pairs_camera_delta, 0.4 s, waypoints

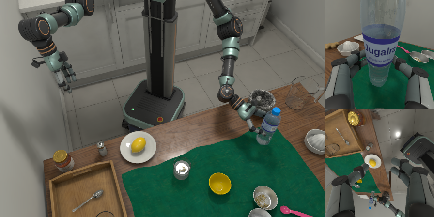R -361 -95 958, 22 69 69, -15 -68 72, 50, tips 0 -34 146, 12 33 147, -12 33 147. L 457 87 1082, 72 66 -22, -67 58 -46, 48, tips 0 33 144, 12 -32 146, -12 -33 146. Camera 1800, 1 -61 -79

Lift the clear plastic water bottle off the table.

R: position x=+0 y=+0 z=+0 grip=-1 thumb thumb_x=+0 thumb_y=+0 thumb_z=+0 index index_x=+0 index_y=+0 index_z=+0 middle middle_x=+0 middle_y=+0 middle_z=+0 | L: position x=-97 y=+0 z=-34 rotation rx=+0.4 ry=+16.7 rz=+18.9 grip=-14 thumb thumb_x=+0 thumb_y=-31 thumb_z=-11 index index_x=+0 index_y=+25 index_z=-7 middle middle_x=+0 middle_y=+26 middle_z=-7
